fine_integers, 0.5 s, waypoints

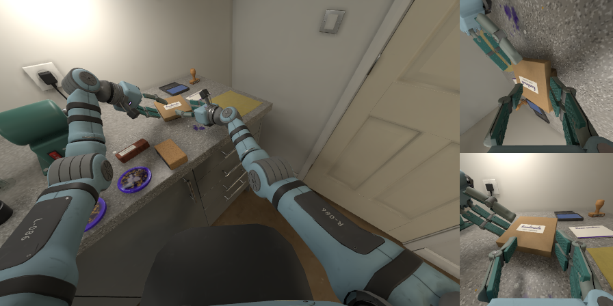R 676 139 52, 63 76 -18, 76 -65 -6, 70. L 662 244 70, 61 -47 -64, -16 72 -68, 50. Camera 100 -4 383, 69 -4 -72, -6 -100 0
67616,13940,5231,-18827,-8165,-15243,6990,66164,24355,7043,-5068,23840,-8723,5031

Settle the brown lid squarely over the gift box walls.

66521,11953,5234,-18716,-8482,-15287,4556,63828,23432,7284,-8335,24240,-8514,5033
